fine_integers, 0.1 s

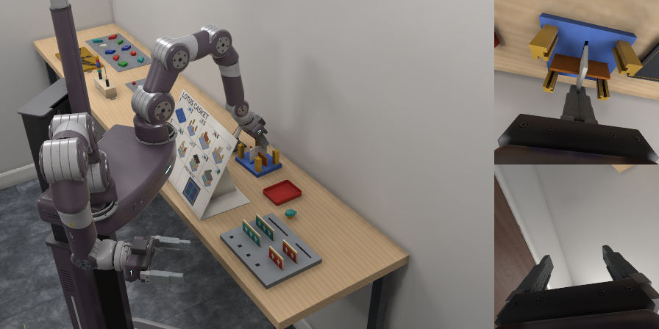R 369 -309 276, 97 24 -7, -24 97 5, 94. L 293 557 68, 29 41 -87, -81 59 1, 4. Base. Camera 864 -1217 1238, -28 78 -56, 95 32 -2
36902,-30916,27625,-1582,16401,2302,9400,29252,55714,6766,-11976,23725,3341,385,0,0,0

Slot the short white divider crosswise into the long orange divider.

36922,-30909,27620,-1578,16399,2305,9400,29216,55848,6594,-11979,23726,3328,15,-3,-4,-1
